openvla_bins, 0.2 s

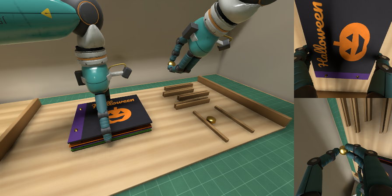R 86 -113 382, -37 27 89, 1 96 -28, 14, tips 0 -17 145, 12 13 145, -12 16 146. L -116 49 340, 1 86 52, 33 49 -81, 126, tips 0 86 139, 12 -84 140, -12 -83 140. Base. Head -19 30. Camera 246, 0 -87 -50

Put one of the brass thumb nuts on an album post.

128 128 128 128 128 128 0 128 128 128 128 128 128 128 128 128 128 129 129 128 127 130 255 128 128 128 128 128 128 128 128 128 128 128 128 128 128
